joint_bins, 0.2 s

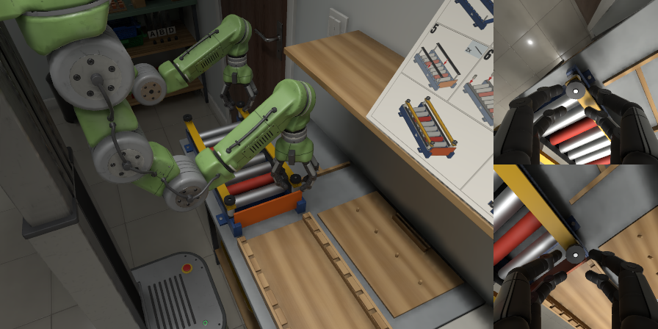R joints -5 -1 22 99 101 165 143, 464 -181 111, 3 -6 -100, 81 -58 6, 39, tips 19 -28 146, 18 27 146, -18 23 145, -18 -22 145. L joints 5 -10 47 76 71 -156 -152, 466 220 111, -4 -6 -100, 81 -58 0, 39, tips 19 27 147, 18 -27 147, -18 -22 145, -18 22 145. Torso joints 786. Base. Camera 118 -758 799, 25 69 -68, 92 -39 -5

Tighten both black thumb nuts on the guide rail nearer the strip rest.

128 128 131 124 132 123 110 80 128 128 128 128 128 128 128 128 128 128 126 128 128 126 132 125 124 134 146 79 127 128 128 128 128 128 128 127 129 128 130 129 128 128 128 128
